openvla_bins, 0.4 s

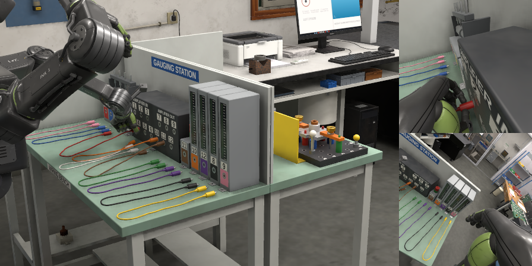R -241 -194 1477, 2 95 31, 85 -19 50, 96, tips 15 -12 123, 21 106 124, 4 106 125, -13 107 122, -28 104 102. L -235 -3 2189, 40 74 53, 55 27 -79, 3, tips 16 -34 106, 18 -60 108, 7 -45 63, -10 -43 56, -22 -42 51. Base. Camera 710, -3 -95 -31

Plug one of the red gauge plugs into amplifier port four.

127 128 128 128 128 128 255 128 128 128 128 128 128 128 128 128 128 128 128 128 128 128 120 124 87 128 129 128 16 129 128 128 128 126 128 128 129 132 128 129 132 128 128 130 128 128 128
